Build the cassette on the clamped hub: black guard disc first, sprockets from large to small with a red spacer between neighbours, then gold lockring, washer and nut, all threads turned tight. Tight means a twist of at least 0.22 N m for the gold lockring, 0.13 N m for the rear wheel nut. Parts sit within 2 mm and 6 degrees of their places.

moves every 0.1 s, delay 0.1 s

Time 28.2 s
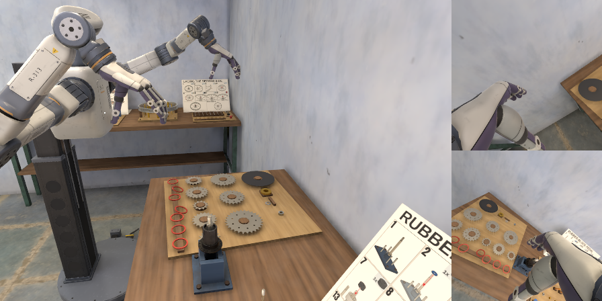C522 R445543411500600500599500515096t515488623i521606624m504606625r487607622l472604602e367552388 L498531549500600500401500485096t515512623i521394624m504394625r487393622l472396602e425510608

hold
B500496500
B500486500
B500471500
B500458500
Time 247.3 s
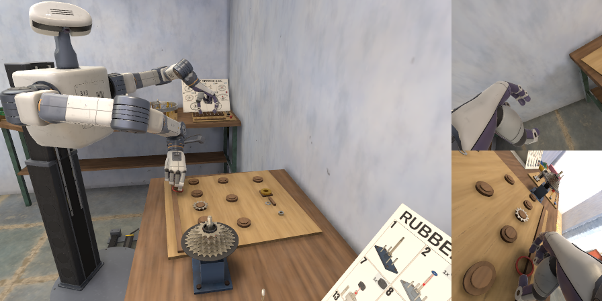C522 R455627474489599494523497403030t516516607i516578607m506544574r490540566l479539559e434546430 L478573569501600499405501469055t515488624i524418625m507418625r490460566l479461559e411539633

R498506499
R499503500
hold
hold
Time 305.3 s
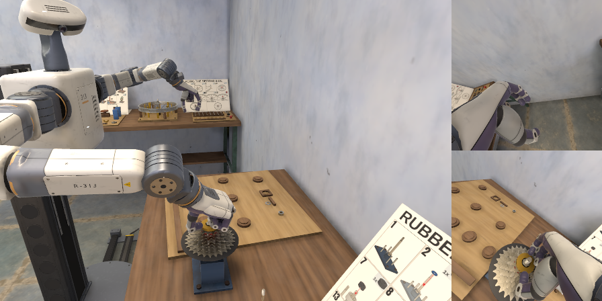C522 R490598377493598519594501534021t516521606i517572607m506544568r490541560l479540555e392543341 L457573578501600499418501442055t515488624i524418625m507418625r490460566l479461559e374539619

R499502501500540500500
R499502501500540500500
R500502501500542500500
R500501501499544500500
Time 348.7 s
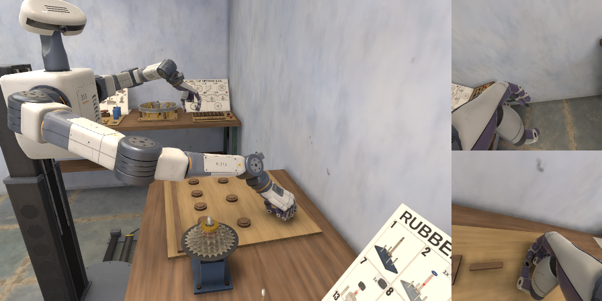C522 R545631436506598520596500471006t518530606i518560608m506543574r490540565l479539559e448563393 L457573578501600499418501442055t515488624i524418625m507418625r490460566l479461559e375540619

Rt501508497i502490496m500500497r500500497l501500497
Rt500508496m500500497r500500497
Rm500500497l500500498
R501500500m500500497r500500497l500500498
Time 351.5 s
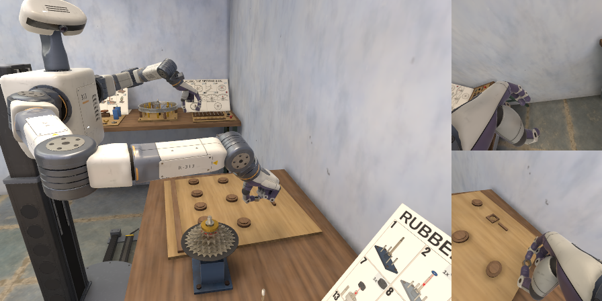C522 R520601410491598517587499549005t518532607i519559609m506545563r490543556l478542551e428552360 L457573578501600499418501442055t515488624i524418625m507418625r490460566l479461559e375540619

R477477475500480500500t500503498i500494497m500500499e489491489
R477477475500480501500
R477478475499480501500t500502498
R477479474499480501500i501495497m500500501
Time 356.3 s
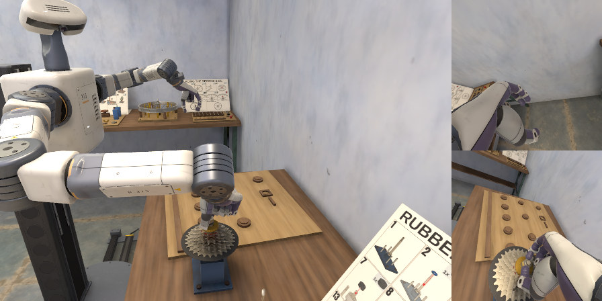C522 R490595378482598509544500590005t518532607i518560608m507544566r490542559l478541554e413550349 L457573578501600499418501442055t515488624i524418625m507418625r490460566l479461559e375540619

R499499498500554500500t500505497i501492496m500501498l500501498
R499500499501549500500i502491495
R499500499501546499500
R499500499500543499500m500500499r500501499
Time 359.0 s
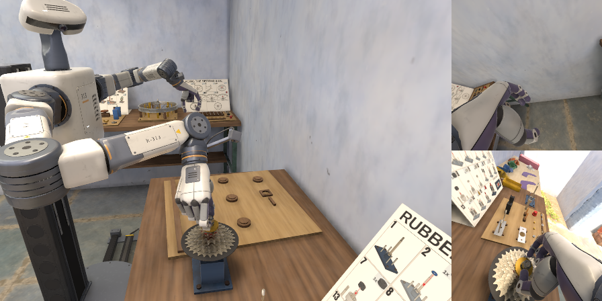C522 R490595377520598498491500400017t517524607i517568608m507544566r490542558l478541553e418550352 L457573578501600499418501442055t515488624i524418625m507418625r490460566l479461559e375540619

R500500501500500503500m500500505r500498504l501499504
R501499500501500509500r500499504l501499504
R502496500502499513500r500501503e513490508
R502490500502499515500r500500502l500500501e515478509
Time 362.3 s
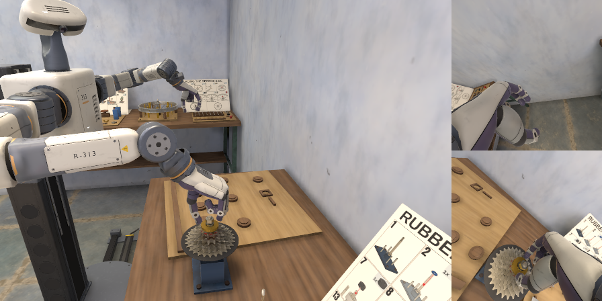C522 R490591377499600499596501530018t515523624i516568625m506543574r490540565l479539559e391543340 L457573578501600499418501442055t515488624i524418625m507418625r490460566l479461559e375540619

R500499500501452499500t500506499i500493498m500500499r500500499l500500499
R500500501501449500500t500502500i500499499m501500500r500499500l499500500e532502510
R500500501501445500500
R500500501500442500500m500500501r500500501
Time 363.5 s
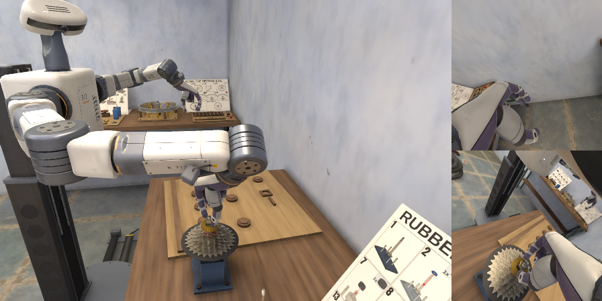C522 R490591378500600501443499582013t515527624i516566625m506543574r490540566l479539560e427544359 L457573578501600499418501442055t515488624i524418625m507418625r490460566l479461559e375540619

R500500500499503500500t500505500i500496500
R501500500499518500500i500491500
R501500500500535500500e474498478
R500500499500545500500t500499500i500496500
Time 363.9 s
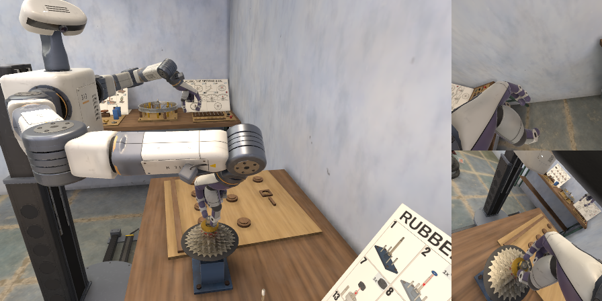C522 R490592378500600500450500587009t515529624i516563625m506543574r490540566l479539560e426544358 L457573578501600499418501442055t515488624i524418625m507418625r490460566l479461559e375540619

R500499499501546500500t501504499
R500499499501538500500t501508498i501494498m500500498r500500498l500500499
R501500500501531500500t501512497i502490496m500500497r500500497l500500497
R501501500500536500500
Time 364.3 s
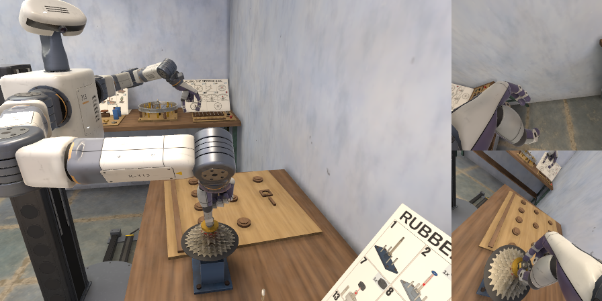C522 R490591378499600500505500600006t515532624i515561626m506543574r490540566l479539559e412544349 L457573578501600499418501442055t515488624i524418625m507418625r490460566l479461559e375541619

R501500499500547500500t501511497i501489496m500500497r500500497
R500500499500552499500i501490497m500500497r500500497l501501498
R501500499500552499500m500500497l501501498
R501500499500549500500m500500497r500500497l501501498
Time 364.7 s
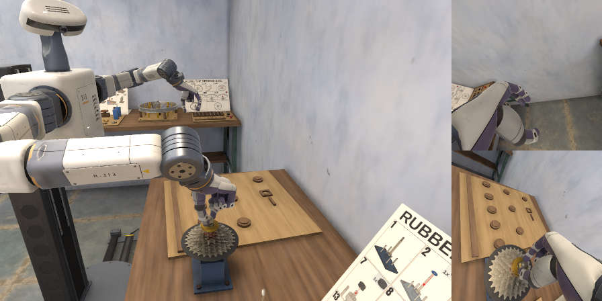C522 R490592377499600500559500581004t515533624i516560625m506544570r490540562l479539556e399543343 L457573578501600499418501442055t515488624i524418625m507418625r490460566l479461559e375541619

R501500499500547500500m500500497r500500497l500500498
R501500499500546500500
R501500499500546500500m500500497r500501497l500500498
R501500498500546500500e506498501
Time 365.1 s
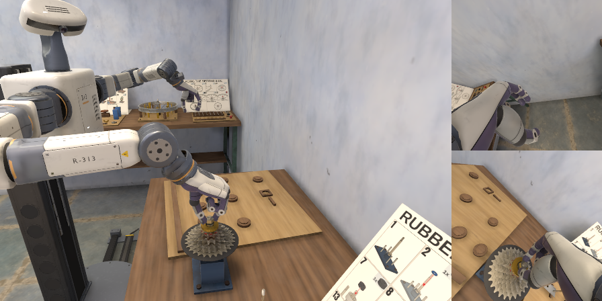C522 R490592377499600500596501528004t515533624i516560625m506544567r491540559l479540554e391543340 L457573578501600499418501442055t515488624i524418625m507418625r490460566l479461559e375541619

R501500498500550500500
R501500498500554500500m500501498r499501499l500501499e527497509 Le500499499
R501501498500556500500
R501500498499557501500
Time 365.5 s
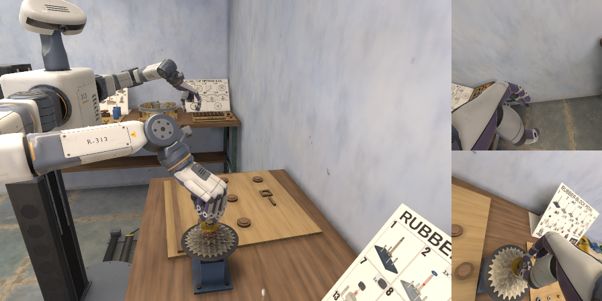C522 R490592377500600501588501453005t515532624i516559625m506544564r490541557l479541552e400542343 L457573578501600499418501442055t515488624i524418625m507418625r490460566l479461559e375540619

R500501498499558501500m500500499r500501499l500501499e547499522 Le500500499
R500500498499558501500
R499500498499555501500
R499501499500552501500t502513497i501492498r500501500e538501525
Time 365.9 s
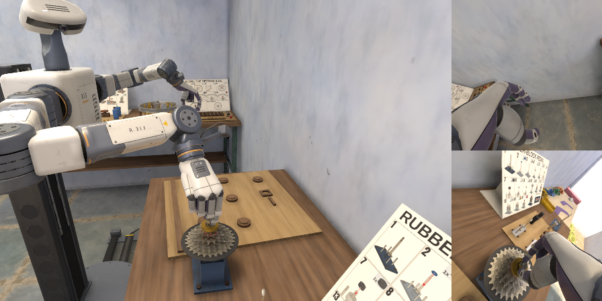C522 R490591377501600501539501408006t515531624i516558625m506545563r490542556l478542551e413542349 L457573578501600499418501442055t515488624i524418625m507418625r490460566l479461559e375540619

R499501499500542502500e528493521 Le500503500
R499500499500524502500
R500500499500509501500
hold
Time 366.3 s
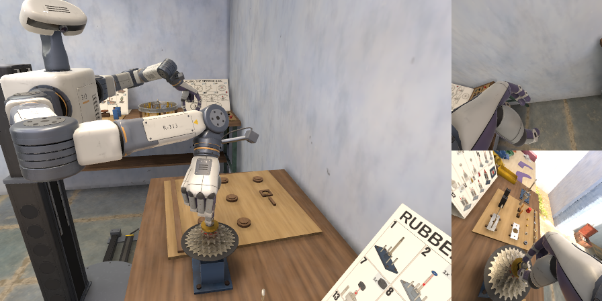C522 R490591377500600500484500401005t515531625i516558625m507545563r490543556l478542551e425541357 L457573578501600499418501442055t515488624i524418625m507418625r490460566l479461559e375541619

hold
R500501499501488501500t502508498i501495498e493491495
R500501499501475501500t500502500i500499500
R500501499501459500500t500498500i500502500
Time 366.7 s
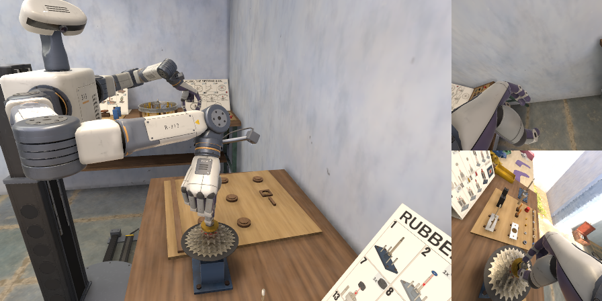C522 R490591377500600500487500401006t515531625i516558625m507545563r490543556l478542551e424540357 L457573578501600499418501442055t515488624i524418625m507418625r490460566l479461559e375541619

R500501499501447500500t499496500i499504500e462500474
R500501500501440500500t499494499i499507499m500500502r500499501l500499501
R500500500501438500500i499507500r500498504l500500503
R500500501501438499500t500498499m500499507r500499504l500499504
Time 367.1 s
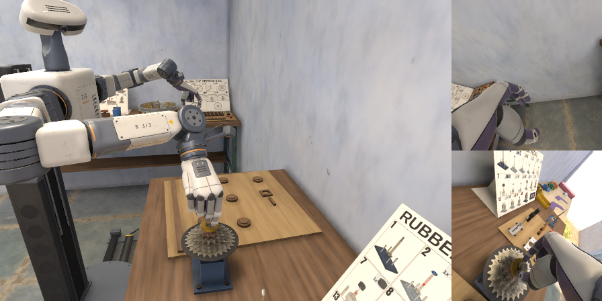C522 R490591377499600501549501413012t515526625i515562625m507545563r490543556l478542551e411539348 L457573578501600499418501442055t515488624i524418625m507418625r490460566l479461559e375541619

R500500502501439499500t500501500m500499504r500499507l501497504
R500500502501443499500t500502500m500499507l501498505
R500499501501448498500t500502500i500499500m500500505r500499505l500500503
R500499500501451498500m500500505r500500502l500500503
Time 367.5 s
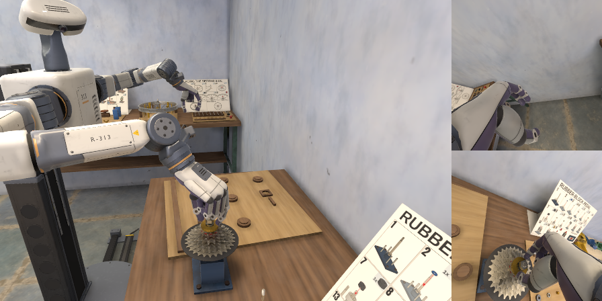C522 R490592377498600500597502476015t515525624i515568625m507543569r490541563l479539556e394541341 L457573578501600499418501442055t515488624i524418625m507418625r490460566l479461559e375541619

R501499500501453498500r500500502
R501499500501455499500
R501499501502455499500
R501499501502454499500
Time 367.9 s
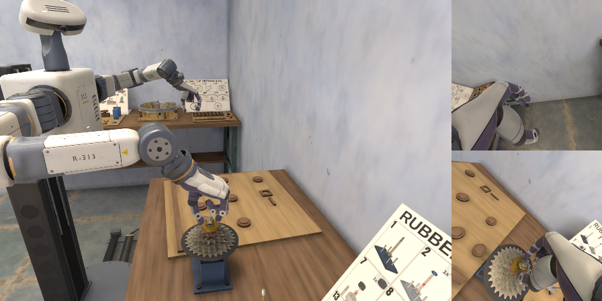C522 R490592377499600499592501539014t515526624i515567625m507543574r490540566l478539559e391542340 L457573578501600499418501442055t515488624i524418625m507418625r490460566l479461559e375541619

R500500501501452499500e526497509 Le500500499
R500500500500447499500
R500499500500443499500
R500500501501441500500e551499525 Le500501500
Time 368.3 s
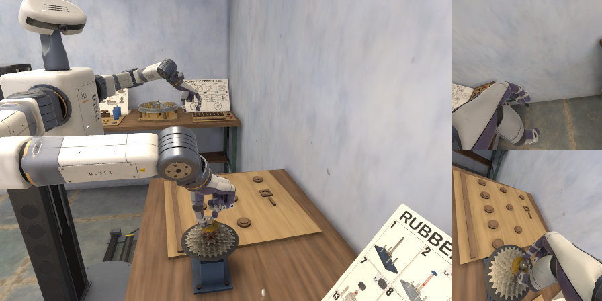C522 R490591377500600500548500588014t515526624i515567625m507543574r490540566l478539559e401541343 L457573578501600499418501442055t515488624i524418625m507418625r490460566l479461559e375541619

R500501501500440500500
R500500500500439500500
R499501499500446500500
R499500500500467501500
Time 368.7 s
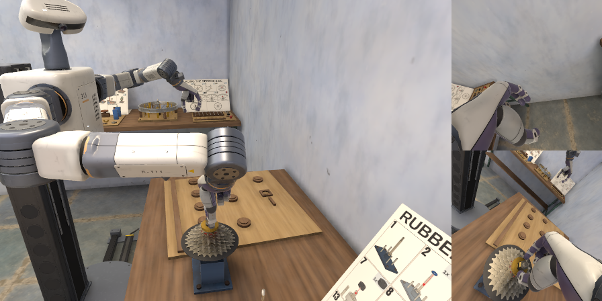C522 R490591378501600501469499595014t515526624i515567625m507543574r490540566l478539559e421541354 L457573578501600499418501442055t515488624i524418625m507418625r490460566l479461559e375541619

R499500499499488501500e510493509 Le500501500
hold
R500500499
hold
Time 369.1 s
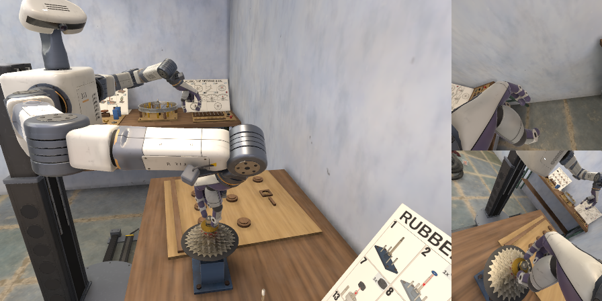C522 R489591377500600501443499582014t515526624i515567625m507543574r490540566l478539559e427540359 L457573578501600499418501442055t515488624i524418625m507418625r490460566l479461559e375541619

hold
hold
R500500500499517500500t500508500i500495500
R500500500499535500500t500510500
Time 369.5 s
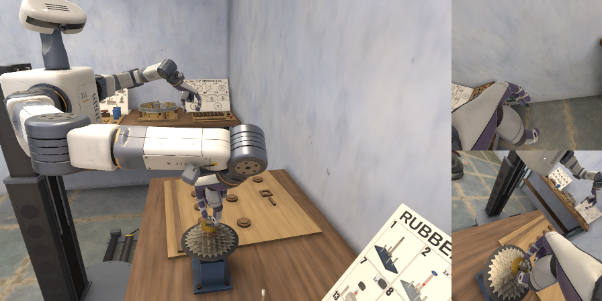C522 R490591378499600501443499582014t515526624i515567625m507543574r490540566l478539559e428540359 L457573578501600499418501442055t515488624i524418625m507418625r490460566l479461559e375541619

R500500499500546500500t500507500i500494500
R500500500501545500500t501498500i501494500
R500499501501537500500t501503499i500496499e467498479 Le500501500
R500499501500530500500t501507498i501493498m500500499r500500498l501500499
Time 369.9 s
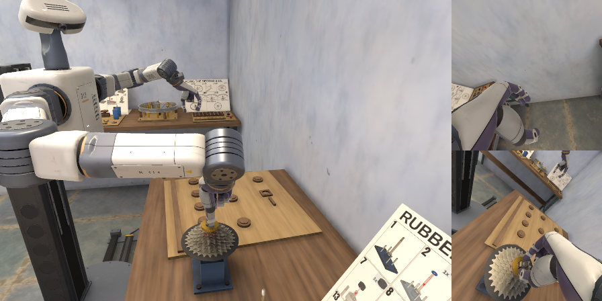C522 R490592377499600500492500600006t514532625i515562626m507543574r490540566l478539559e416541351 L457573578501600499418501442055t515488624i524418625m507418625r490460566l479461559e375541619

R501500500500537500500t501512497i502490496m500500497r500500497l501500497
R501500499500547500500t502512496
R500499499500552499500t502513497i502490497m500500497r500500497
R501499499500552499500i501490497m500500497r500500497l500500498
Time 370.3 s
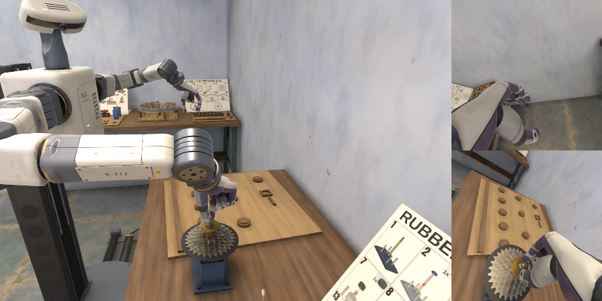C522 R490592378498600500543501590004t515532624i516559625m507543571r490540564l479539557e403540344 L457573578501600499418500442055t515488624i524418625m507418625r490460566l479461559e375541619

R501499500500549499500m500500497l501500498
R501500500500546500500i501489496m500500497r500500497l501501498
R501500500500544500500m500500497r500500497l500501498
R501500499500545500500
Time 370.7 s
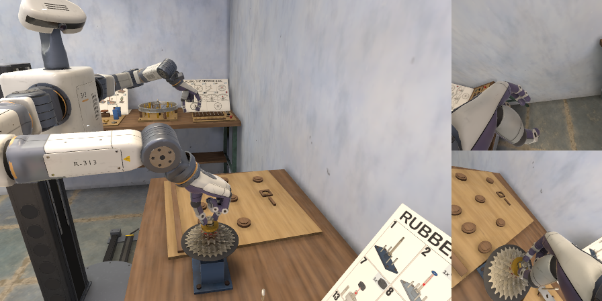C522 R490592377499600500590501543004t515533625i516560625m507544568r491540561l479539555e392541341 L457573578501600499418501442055t515488624i524418625m507418625r490460566l479461559e375541619

R501500499500545500500m500500497r500501497l500500498
R501500499500549500500
R501500499500553500500m500501497l500501498e526495508 Le500500501
R501500499500557500500
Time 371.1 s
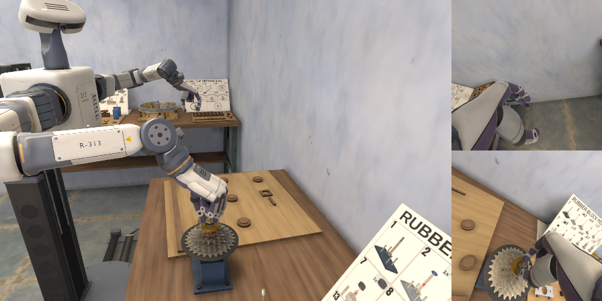C522 R490592377499600501598501483004t515532625i516559625m507544565r491541557l479540552e393541341 L457573578501600499418501442055t515488624i524418625m507418625r490460566l479461559e375541619

R501500498499558500500t502512496r499501499
R501501498499558501500e547494523
R501500498499558501500
R500500499499558502500t502513496i501492498r500502499l500501500
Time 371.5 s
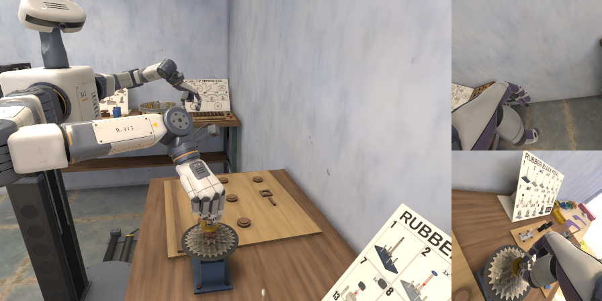C522 R490592377500600501558501419005t515532625i516559625m507545563r490542556l478541551e408539346 L457573578501600499418501442055t515488624i524418625m507418625r490460566l479461559e375542619

R500501499500558502500e543499530
R500500499500544502500e531495524
R500500499499523501500 Le500499501
hold
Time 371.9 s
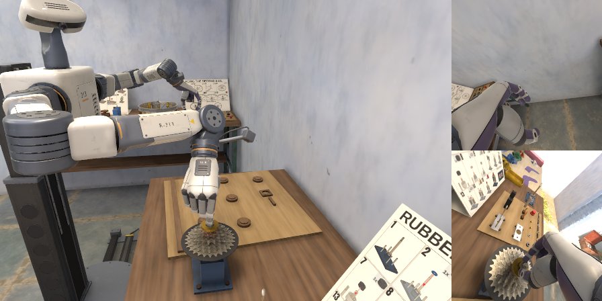C522 R490592377500600501489501401005t513532624i516559625m507545563r490543556l478542551e424537356 L457573578501600499418501442055t515488624i524418625m507418625r490460566l479461559e375542619

hold
hold
R500500499501489501500t503510498i501494498
R500500499501475501500t501503499i500498499
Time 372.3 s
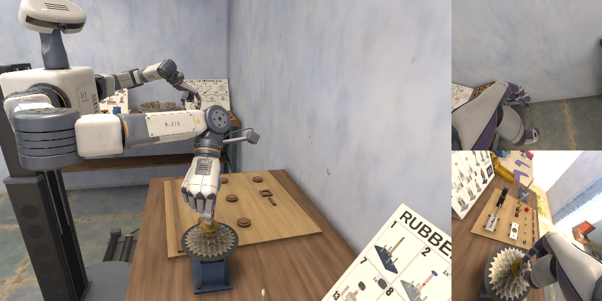C522 R490592377501600500483500401005t513532624i516559625m507545563r490543556l478542551e425537357 L457573578501600499418501442055t515488624i524418625m507418625r490460566l479461559e375541619

R500500498501459500500t500499500i500501500
R501500498500447500500t499496500i500503500
R500500499500441500500t499495500i500506500m500500501
R500500500500440500500i499506500m500498504r500499502l500500503
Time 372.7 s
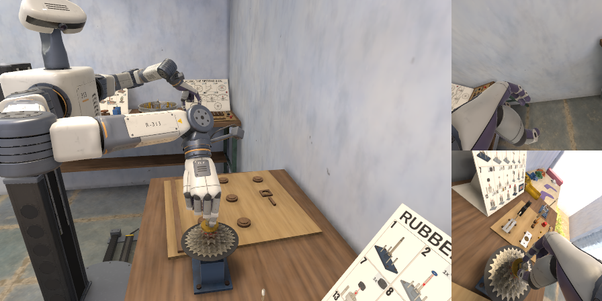C522 R490592377500600501532501405009t515529625i516560625m507545563r490543556l478542551e416537350 L457573578501600499418501442055t515488624i524418625m507418625r490460566l479461559e375541619

R499501501500439500500t500498499m500499507r500498506l501498505
R500500501501440499500t501500499m499499505r500498504l501497506
R500500501501445499500t501501500i500501500r500498506l500498503
R500500500501450499500m500500502r500499505l500500502
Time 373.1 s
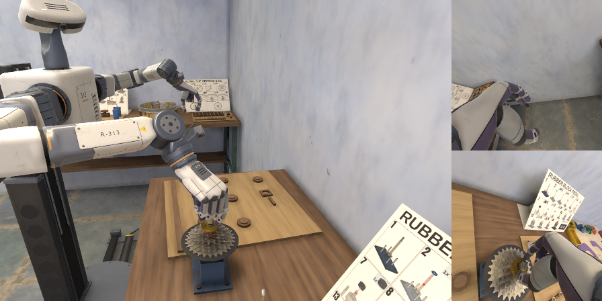C522 R490592377499600500591501459014t514525624i515566625m507543569r490542560l479540555e398540342 L457573578501600499418501442055t515488624i524418625m507418625r490460566l479461559e375541619

R500500500501453499500m500500502r500499505l500500502
R500499500501454499500m500500502r500500502
R500500500501455499500m500500502r500500501
R501500500501455499500m500500502l500500501
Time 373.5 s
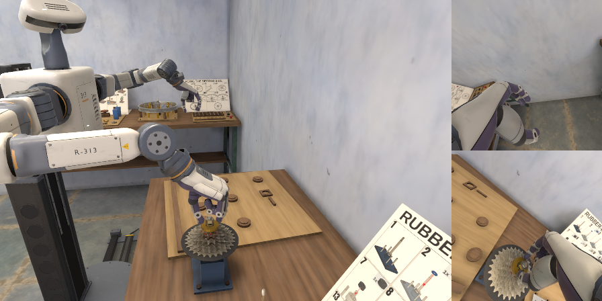C522 R490592377499600500597501523014t515526624i515567625m506543570r490540565l478540558e391541340 L457573578501600499418501442055t515488624i524418625m507418625r490460566l479461559e375541619

R501500500501454500500m500500502r500500501
R501500501501452500500m500500502l501500501
R500499501501448500500m500501502
R499500500501443499500
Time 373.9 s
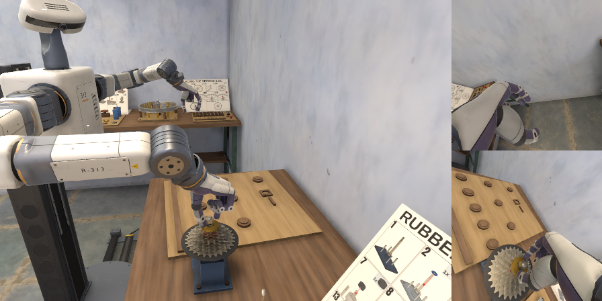C522 R490592377499600500565501576013t515527624i515567625m507543573r490540566l478539559e397541342 L457573578501600499418501442055t515488624i524418625m507418625r490460566l479461559e375541619

R499500500501440499500
R499501500500440500500e553489531 Le500500501
R500500501499440500500
R500498500499445500500
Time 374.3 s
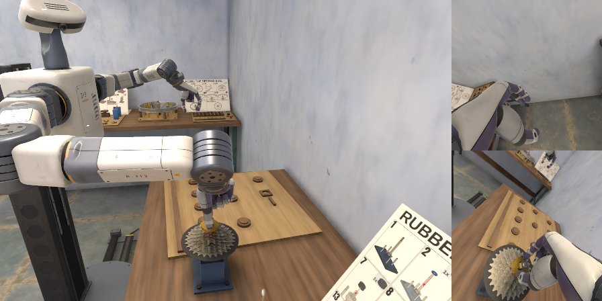C522 R489592378500600501491499600014t515527624i515567625m507543574r490540566l479539559e416541350 L457573578501600499418501442055t515488624i524418625m507418625r490460566l479461559e375541619

R499500500500464501500
R499500499499485501500
hold
hold
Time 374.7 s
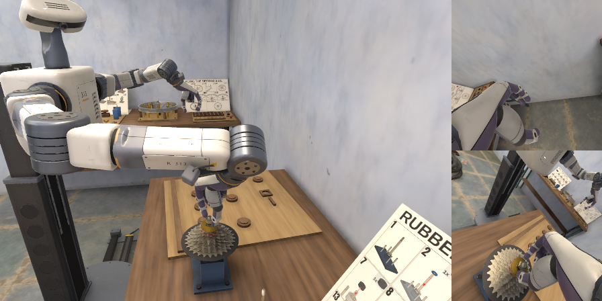C522 R490592378500600501443499582014t515527624i515567625m507543574r490540566l479539559e428539359 L457574578501600499418500442055t515488624i524418625m507418625r490460566l479461559e375541619

R500500500500503500500t500502500i500499500
R501501500500515500500t501505500i501490500
R501501499500529500500t500505500e479499484
R500500499500537500500t500505500i500495500
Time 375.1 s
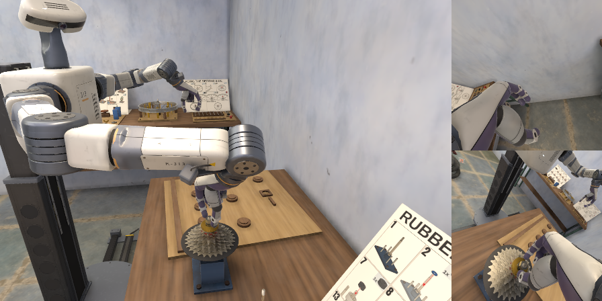C522 R490592378500600501449499586011t515528625i515565626m507543574r490540566l479539559e426540358 L457573578501600499418501442055t515488624i524418625m507418625r490460566l479461559e375541619

R500499499500538500500t500502499i500498499
R500499500500532500500t501505498i501494497m500500499r500500499l500500499
R501500500500528500500t501509497i502489496m500500497r500500497l500500497
R501500500500536500500t501510497i502488496
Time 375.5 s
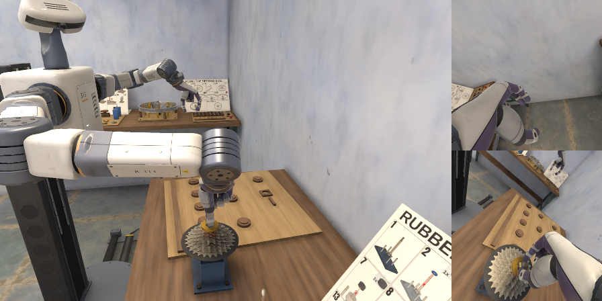C522 R490592377500600500494500600006t515531624i516561625m507544574r490540566l479539559e415540350 L457573578501600499418501442055t515488624i524418625m507418625r490460566l479461559e375542619

R501500499500549500500m500500497r500500497
R500500499500555500500t501506499i501494499m500500497r500500497l501500498
R501500499500554500500t501508498i501492498m500500497l501501498
R501500499500550499500i501490497m500500497r500500497l501501498
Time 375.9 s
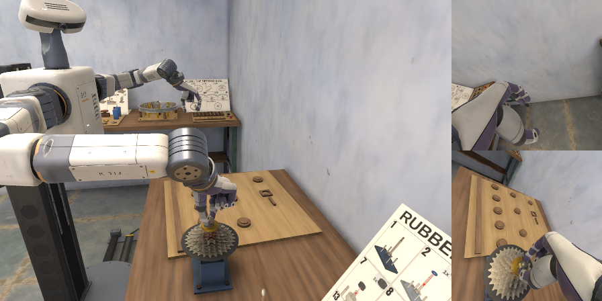C522 R490592377499600500551501586005t515532624i516560625m507544570r490540563l479539556e401540343 L457573578501600499418501442055t515488624i524418625m507418625r490460566l479461559e375542619

R501500499500546499500t501509497m500500497r500500497l500500498
R501500499500545499500m500500497l500500498
R501500499501544500500m500500497r500501497l500500498
R501500499500544500500m500500497l500501498
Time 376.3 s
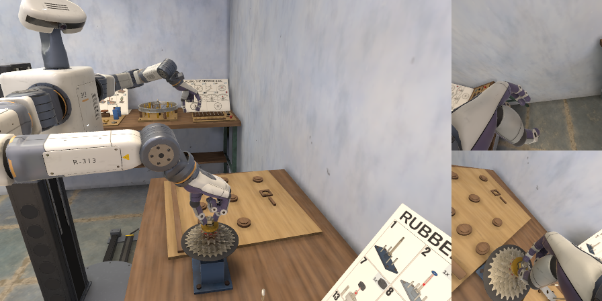C522 R490592377499600500593501537005t515532624i516559625m507544567r491540559l479540553e391540340 L457573578501600499418501442055t515488624i524418625m507418625r490460566l479461559e375542619

R501500499500545501500
R501500499500549500500m500501498r499501499
R501500499500553500500
R500500498499557500500
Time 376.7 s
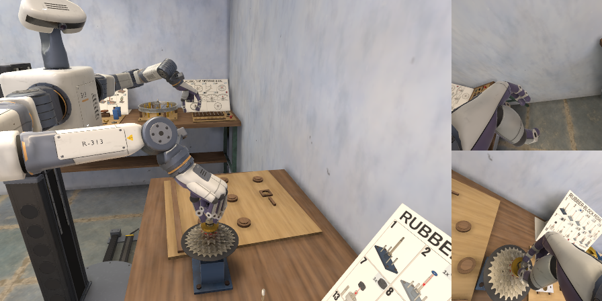C522 R490592377499600501597501476005t515531624i516559625m507544564r490541557l479541552e394541341 L457573578501600499418501442055t515488624i524418625m507418625r490460566l479461559e375542619

R500500498499559501500t502511497r500501499l500501499e546486520 Le500500501
R501501499499559501500
R500500498499560501500
R500501499500560502500e544496529
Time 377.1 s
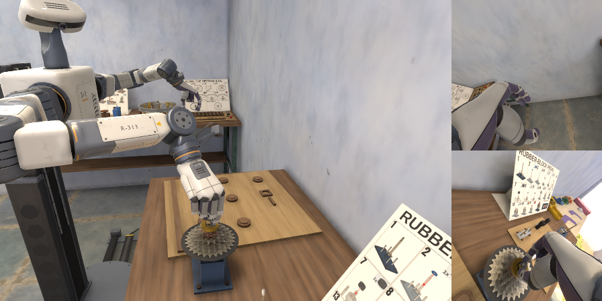C522 R490592377501600501552501414006t514530624i516558625m507545563r490542556l478542551e410537347 L457573578501600499418501442055t515488624i524418625m507418625r490460566l479461559e375542619

R500500499500555502500 Le500498501
R500500499499535502500
hold
hold
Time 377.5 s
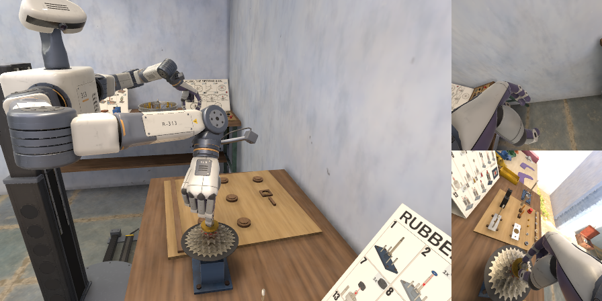C522 R490592377500600500485500401006t513531624i516558625m507545563r490542556l478542551e424536357 L457573578501600499418501442055t515488624i524418625m507418625r490460566l479461559e375541619

hold
R501500499501498500500t504511498i501493498r500501500
R501500499501489500500t502505499i501497499
R501500499501476500500t500499500i500501500r500499500
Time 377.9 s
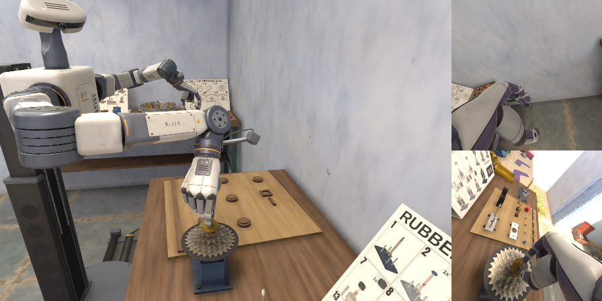C522 R490592377500600500484500401006t514531624i516558625m507545563r490542556l478542551e425536357 L457573578501600499418501442055t515488624i524418625m507418625r490460566l479461559e375541619

R501501499500460500500t500498500i500502500r500499500e474496481
R501501500500447500500t499496500i499504500
R500501500500440500500
R499500500500439500500
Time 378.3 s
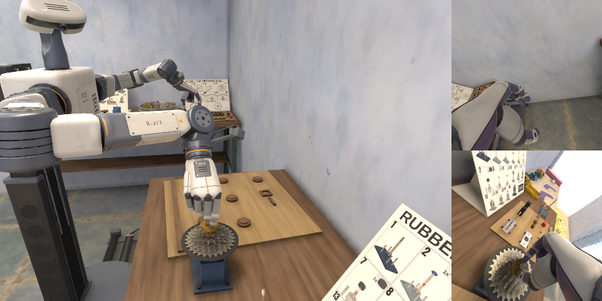C522 R491592377500600500532500405010t514527624i516560625m507545563r490542556l478542551e416535351 L457574578501600499418501442055t515488624i524418625m507418625r490460566l479461559e375542619

R499500500501440500500t500499499
R500500501501441500500t501501500i500503500m500500502r500499502l500499501
R500500501501445499500i500503500m500500504r500497503l501497503
R500500501501450499500i500503500m500500505r500499506l500499504
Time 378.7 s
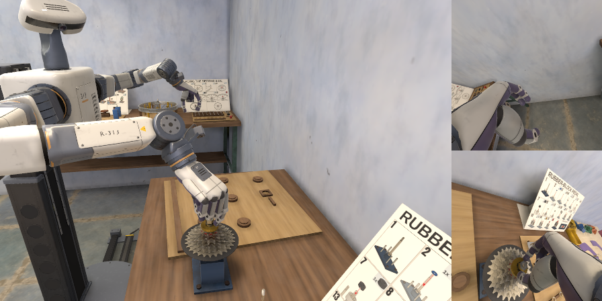C522 R490592377498600500591502458013t514526624i515563625m507545563r490542556l478542551e398539342 L457573578501600499418501442055t515488624i524418625m507418625r490460566l479461559e375542619

R500499501501453499500i500502500m500497506l500499503
R500500500501455499500m499498505r500500504l500499506
R501500500501456499500m499499504
R501500500502456499500r500500502
